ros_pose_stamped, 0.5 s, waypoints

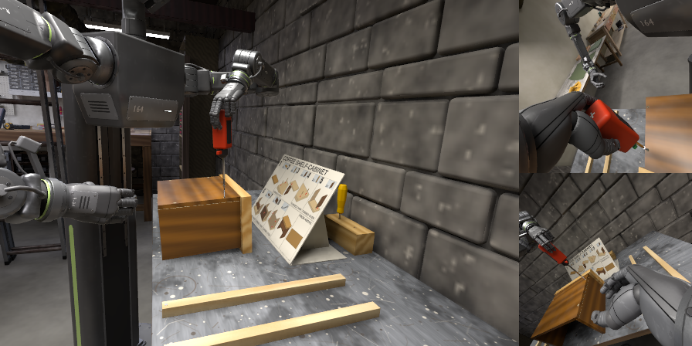R 283 -279 248, -47 85 -22, 88 45 -13, 30, tips 12 18 104, 18 61 105, 3 61 106, -10 62 102, -23 63 92. L 335 33 383, -1 4 -100, 10 99 4, 36, tips 12 -16 104, 20 -66 105, 6 -64 105, -9 -36 47, -18 -35 42. Base. Camera 740 -671 406, -37 91 -19, 92 39 5
right_pose: {position: {x: 0.2830, y: -0.2794, z: 0.2482}, orientation: {x: -0.441, y: -0.645, z: -0.280, w: 0.558}}
right_gripper: {position: 0.0297}
right_thumb: {thumb_x: 0.0124, thumb_y: 0.0183, thumb_z: 0.1045}
right_index: {index_x: 0.0178, index_y: 0.0605, index_z: 0.1053}
right_middle: {middle_x: 0.0032, middle_y: 0.0606, middle_z: 0.1056}
right_ring: {ring_x: -0.0105, ring_y: 0.0616, ring_z: 0.1021}
right_little: {little_x: -0.0230, little_y: 0.0632, little_z: 0.0917}
left_pose: {position: {x: 0.3349, y: 0.0330, z: 0.3834}, orientation: {x: -0.048, y: -0.999, z: -0.020, w: 0.006}}
left_gripper: {position: 0.0365}
left_thumb: {thumb_x: 0.0124, thumb_y: -0.0163, thumb_z: 0.1042}
left_index: {index_x: 0.0200, index_y: -0.0664, index_z: 0.1049}
left_middle: {middle_x: 0.0056, middle_y: -0.0643, middle_z: 0.1052}
left_ring: {ring_x: -0.0089, ring_y: -0.0360, ring_z: 0.0470}
left_little: {little_x: -0.0182, little_y: -0.0347, little_z: 0.0425}
base: {forward: 0.0000, left: 0.0000, turn_left: 0.000}

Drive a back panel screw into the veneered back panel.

right_pose: {position: {x: 0.2827, y: -0.2794, z: 0.2483}, orientation: {x: -0.441, y: -0.645, z: -0.280, w: 0.558}}
right_thumb: {thumb_x: 0.0125, thumb_y: 0.0182, thumb_z: 0.1045}
right_index: {index_x: 0.0174, index_y: 0.0612, index_z: 0.1056}
right_middle: {middle_x: 0.0034, middle_y: 0.0613, middle_z: 0.1057}
right_ring: {ring_x: -0.0105, ring_y: 0.0615, ring_z: 0.1022}
left_pose: {position: {x: 0.3346, y: 0.0334, z: 0.3777}, orientation: {x: -0.048, y: -0.999, z: -0.020, w: 0.006}}
left_gripper: {position: 0.0216}
left_thumb: {thumb_x: 0.0152, thumb_y: -0.0492, thumb_z: 0.0922}
left_index: {index_x: 0.0185, index_y: -0.0504, index_z: 0.1015}
left_middle: {middle_x: 0.0044, middle_y: -0.0474, middle_z: 0.0998}
left_ring: {ring_x: -0.0090, ring_y: -0.0362, ring_z: 0.0467}
left_little: {little_x: -0.0178, little_y: -0.0347, little_z: 0.0426}
